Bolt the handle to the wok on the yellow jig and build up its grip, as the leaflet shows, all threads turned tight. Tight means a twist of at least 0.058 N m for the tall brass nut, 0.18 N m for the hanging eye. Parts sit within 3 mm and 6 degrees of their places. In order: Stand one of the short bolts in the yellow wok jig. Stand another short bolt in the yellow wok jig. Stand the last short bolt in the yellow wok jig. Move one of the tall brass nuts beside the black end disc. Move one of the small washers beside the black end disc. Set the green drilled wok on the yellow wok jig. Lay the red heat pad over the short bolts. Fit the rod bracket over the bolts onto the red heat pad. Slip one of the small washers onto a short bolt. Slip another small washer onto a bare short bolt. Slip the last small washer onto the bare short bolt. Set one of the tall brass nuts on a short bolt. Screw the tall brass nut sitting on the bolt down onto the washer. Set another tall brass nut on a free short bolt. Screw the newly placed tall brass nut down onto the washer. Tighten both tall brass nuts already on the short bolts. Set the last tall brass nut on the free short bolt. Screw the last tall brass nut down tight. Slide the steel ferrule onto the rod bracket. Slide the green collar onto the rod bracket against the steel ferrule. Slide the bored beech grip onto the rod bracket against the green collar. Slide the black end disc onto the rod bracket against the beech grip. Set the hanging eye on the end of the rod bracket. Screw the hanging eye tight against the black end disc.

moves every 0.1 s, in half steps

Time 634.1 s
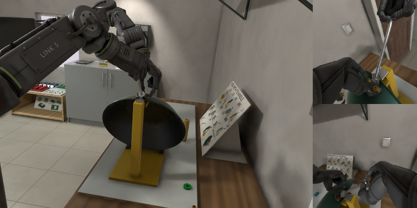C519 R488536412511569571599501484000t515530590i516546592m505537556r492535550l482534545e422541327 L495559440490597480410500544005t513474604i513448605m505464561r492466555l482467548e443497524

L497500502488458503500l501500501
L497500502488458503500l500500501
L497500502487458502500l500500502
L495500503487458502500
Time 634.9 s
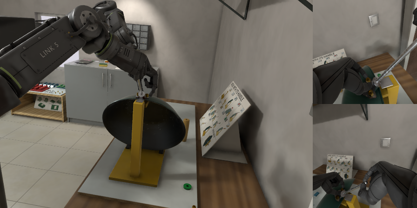C519 R488536412511569571599501484000t515530590i516546592m505537556r492535550l482534545e422541327 L494559440503592461400500493006t513474604i513448605m505463563r492466555l482467550e443498524

L496500501492472498500
hold
hold
hold
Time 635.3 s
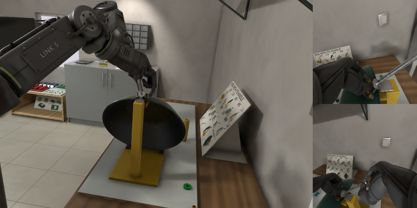C519 R488536412511569571599501484000t516530590i516546592m505537556r492535550l482534545e422541327 L494559440508591459402500481006t513474604i513448605m505463563r492466555l482467550e444498523

hold
Lt500498500i500502500
Lt500496500i500504500
L497500499i500504500
Lt499496500i500505500
Lt500498500i500500499
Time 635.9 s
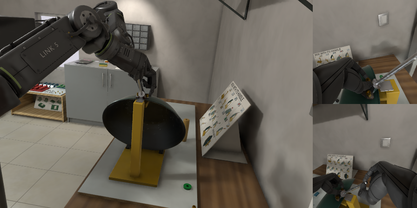C519 R488536412511569571599501484000t515530590i516546592m505537556r492535550l482534545e422541327 L494559440508591459402500481001t513471604i513451606m505463563r492466555l482467550e444498523

Lt501486495i503516494m500500498r500500499l500500499
Lt504471485i506530483m500500497r500500497l500500498
Lt506462474i509538472l501500498
Lt506463475m500500497l501500498
L498500501t506463475i509538472r500500498l501500498
L498500501m500500497r500500498
Lr500500498l500500498
